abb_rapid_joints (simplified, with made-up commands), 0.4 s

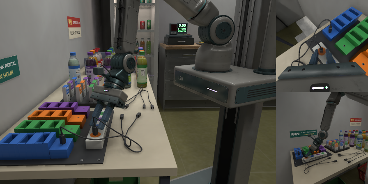R joints 14 49 18 122 -27 -24 -12, 589 93 65, 54 36 -76, 56 -83 0, 25. Torso joints 591. Base. Camera 706 686 357, -38 -87 -30, -92 40 0
MoveAbsJ [14.0,49.1,18.2,121.8,-26.9,-24.1,-11.6], v10, fine, tool0;
g_MoveTo 24.8;
Set_torso [591.5];
Set_base [0.0,0.0,0.0];

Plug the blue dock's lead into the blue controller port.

MoveAbsJ [15.3,40.5,20.0,124.5,-28.4,-8.5,-9.2], v150, fine, tool0;
